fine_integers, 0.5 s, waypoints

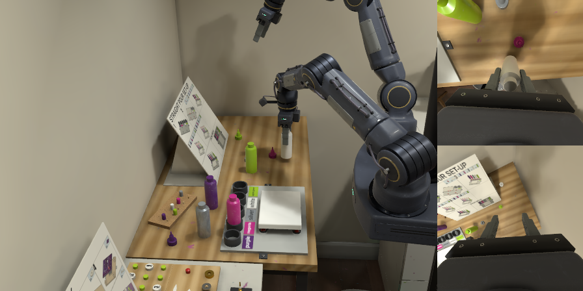R 550 -481 414, 40 -9 -91, -22 -97 0, 52. L 417 -264 96, 0 0 -100, -6 -100 0, 40. Base. Camera 226 1345 951, 24 -85 -48, -97 -24 -6
55049,-48077,41350,30098,-3398,6386,5171,41709,-26383,9586,31372,-930,12,4013,0,0,0

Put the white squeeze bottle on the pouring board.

55058,-48052,41357,30098,-3398,6385,5171,45579,-16659,11667,31415,-938,-82,3034,11,-3,-1
